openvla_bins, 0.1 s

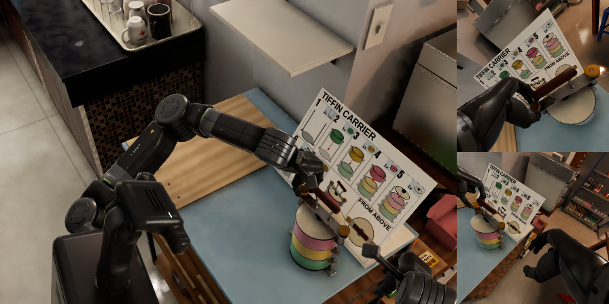R 312 259 905, -23 51 83, 66 -54 52, 35, tips 15 22 124, 23 72 125, 6 71 125, -10 40 66, -22 39 59. L 191 93 1134, -1 69 72, -83 40 -40, 20, tips 14 -28 124, 24 -62 126, 6 -64 126, -10 -43 56, -22 -42 51. Base. Camera 1088, 1 -69 -73

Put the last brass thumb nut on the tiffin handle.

128 128 128 128 128 128 92 128 128 128 128 128 128 128 128 128 128 128 128 128 128 128 128 128 128 128 128 128 59 128 129 128 127 127 128 128 127 128 128 128 128 128 128 128 128 128 128
